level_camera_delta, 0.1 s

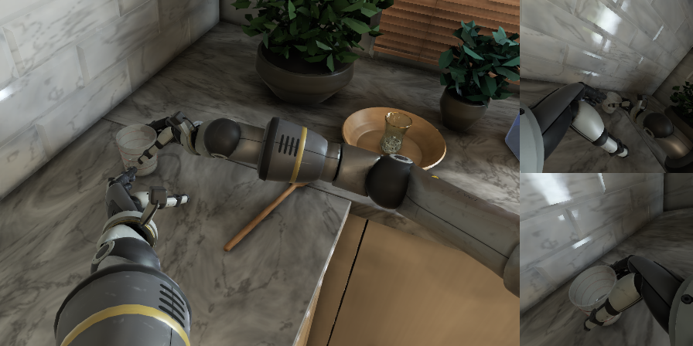R -204 599 727, -85 52 -11, -11 3 99, 81, tips 13 -10 103, 17 89 104, 3 90 106, -10 89 103, -23 84 88. L -129 481 488, 44 40 81, 88 1 -48, 81, tips 12 10 103, 18 -87 105, 3 -89 105, -11 -90 102, -23 -87 86. Camera 657, 4 67 74, 100 -5 0

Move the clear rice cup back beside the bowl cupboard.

R500500500t500500500i500499500m500500500r500500500l499504498 L500500500t500500500i500499500m500500500r500501500l500499499
